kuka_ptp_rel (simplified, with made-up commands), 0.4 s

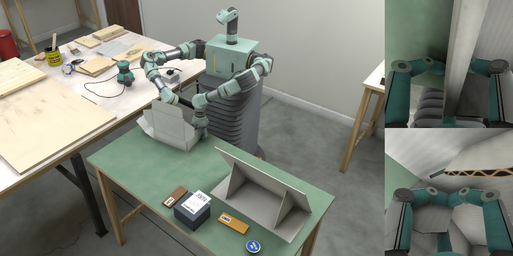R joints 100 24 -121 96 -123 72 117, 579 -137 6, 31 -6 -95, -47 86 -21, 2, tips 0 -7 127, 4 3 127, -13 -9 133. L joints 107 11 -126 101 -98 65 12, 469 40 5, 4 0 -100, 60 -80 2, 8, tips 0 14 130, 11 -7 131, -8 -4 129. Torso joints 282. Base. Camera 1721 836 1236, -65 -44 -62, -53 85 -4

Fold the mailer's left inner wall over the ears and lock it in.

R: PTP_REL {A1 0.03, A2 0.03, A3 -0.01, A4 0.11, A5 -0.06, A6 0.01, A7 0.09}
R: GRIP(12.1)
L: PTP_REL {A1 0.35, A2 0.20, A3 0.12, A4 0.39, A5 0.07, A6 0.17, A7 0.03}
L: GRIP(3.3)
L: SET_thumb({thumb_x 0.0, thumb_y -0.1, thumb_z 3.4})
L: SET_index({index_x -1.4, index_y 1.6, index_z -1.5})
L: SET_middle({middle_x 1.6, middle_y -0.3, middle_z 2.1})
